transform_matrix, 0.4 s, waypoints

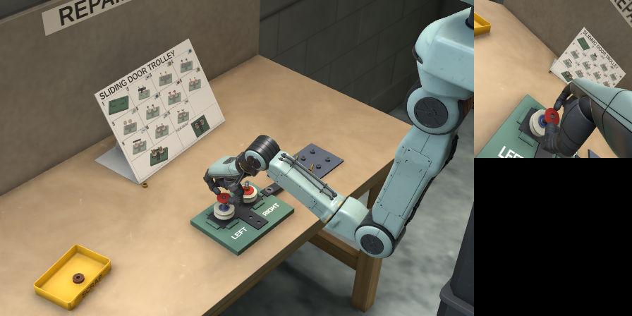R 599 65 85, 2 -8 -100, 100 -3 2, 18, tips 23 30 128, 23 81 130, 8 53 78, -13 50 69. Base. Camera -397 1163 1390, 52 -59 -62, -75 -66 1
matrix: 0.030 0.999 0.018 0.599 0.996 -0.028 -0.085 0.065 -0.084 0.020 -0.996 0.085; gripper: 0.018; thumb: 0.023 0.030 0.128; index: 0.023 0.081 0.130; middle: 0.008 0.053 0.078; ring: -0.013 0.050 0.069
base: 0.000 0.000 0.000

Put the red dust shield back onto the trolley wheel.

matrix: 0.030 0.999 0.018 0.599 0.996 -0.028 -0.085 0.066 -0.084 0.021 -0.996 0.064; gripper: 0.015; thumb: 0.022 0.031 0.128; index: 0.023 0.078 0.129
